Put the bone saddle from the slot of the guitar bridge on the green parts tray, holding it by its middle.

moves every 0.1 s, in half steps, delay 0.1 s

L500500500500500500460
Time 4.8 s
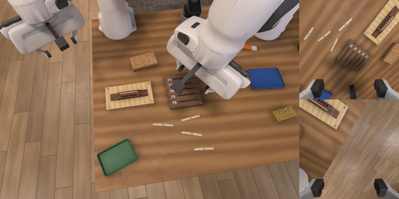C567 R429606343507599485424495436080e498503429 L530601311487599500429491570080e618501382

L486504504499504503460
L467512511496510509460
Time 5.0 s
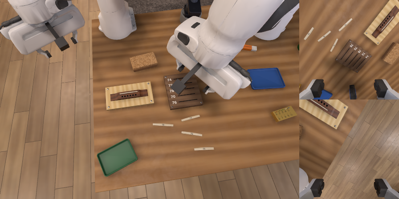C567 R429606343507599485424495436080e498503429 L529601311486599500430491570079e617501382

L448522518493516516500
L434530519491518520460
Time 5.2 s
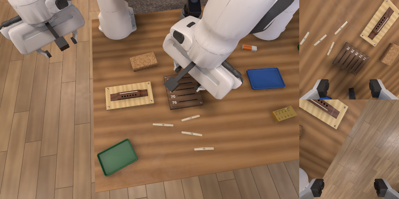C567 R429606343507599485424495436080e498503429 L523604313481598498435489575050e616503380

L427538522490520522464
L427542522489522523500
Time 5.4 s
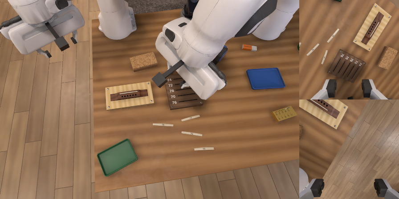C567 R429606343507599485424495436080e498503429 L515608316473596497442486580030e614505377

L429546523489522523500
L432548523488522522500
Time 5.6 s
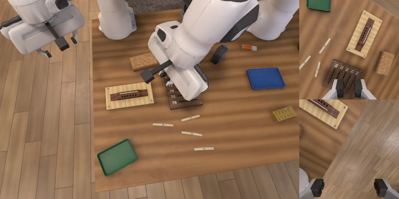C567 R429606343507599485424495436080e498503429 L507613318465593496450485586014e611509372

L435552521486520523500
L436554518484518524500
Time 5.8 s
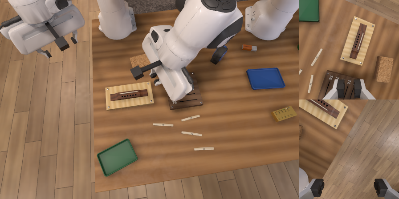C567 R429606343507599485424495436080e498503429 L500618321457590494459486590014e607514368

L438558517484520524500
L442562517483520522500e464570454
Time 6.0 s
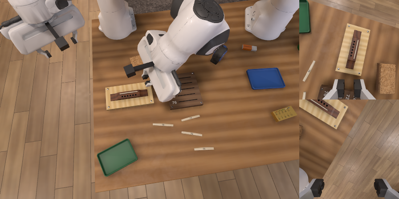C567 R429606343507599485424495436080e498503429 L493624323449586493467488594014e603520363

L447566514481518523500e460578459
L450570514481518523500
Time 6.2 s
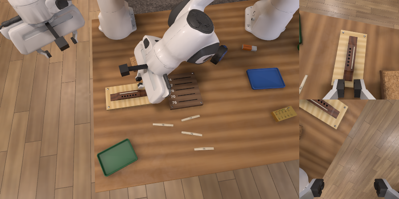C567 R429606343507599485424495436080e498503429 L487631324442581491475493596014e599529359

L460564511485514521500
L471552506487512517500
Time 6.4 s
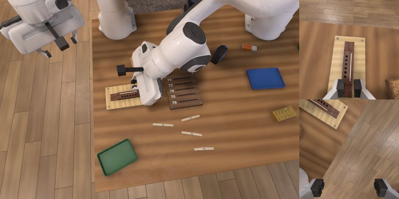C567 R429606343507599485424495436080e498503429 L482639326435576490481497598014e594537357

L484532501490508511500
R500500500
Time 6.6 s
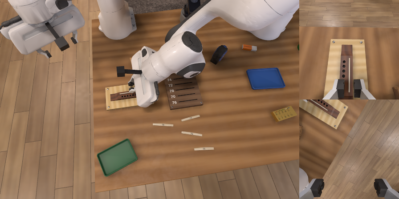C567 R429606343507599485424495436080e498503429 L480642326432573490484499599014e592540356

L499502498
hold
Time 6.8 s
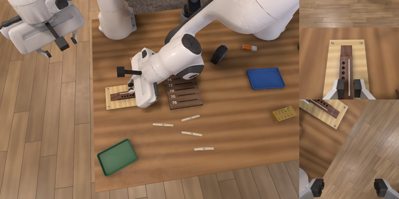C567 R429606343507599485424495436080e498503429 L480643326432572489485500599014e591542356

hold
L494510499
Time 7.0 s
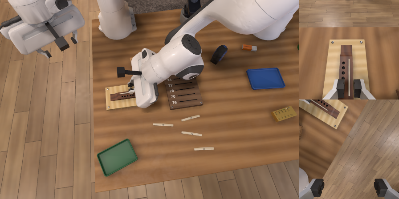C567 R429606343507599485424495436080e498503429 L480643326432572489485500599014e591542356

L485530498
L482536497
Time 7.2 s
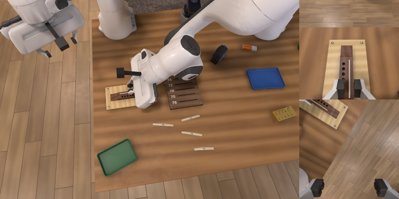C567 R429606343507599485424495436080e498503429 L478646325432572489485500599014e589545355

L487526498
L494512499
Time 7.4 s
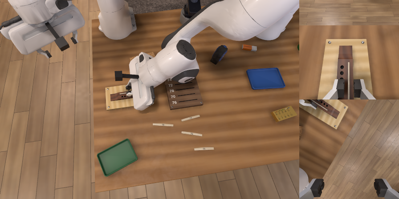C567 R429606343507599485424495436080e498503429 L476649325432572489485500599014e588548355

L498508501
hold
